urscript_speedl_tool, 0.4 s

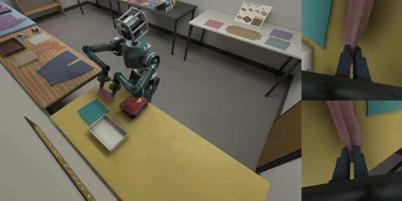R -524 1058 1015, -37 84 -40, -55 -55 -63, 8. L -387 1059 905, -35 84 -40, 54 54 65, 6. Base. Camera 1125, -1 78 62, 100 2 0

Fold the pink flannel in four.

speedl(in_tool([-0.002, -0.065, -0.005, -0.02, 0.02, 0.00]), a=5) # right
rq_move(243) # right
speedl(in_tool([0.002, 0.066, -0.006, 0.01, 0.00, 0.00]), a=5) # left
rq_move(239) # left
set_base([0.000, 0.000, 0.000])
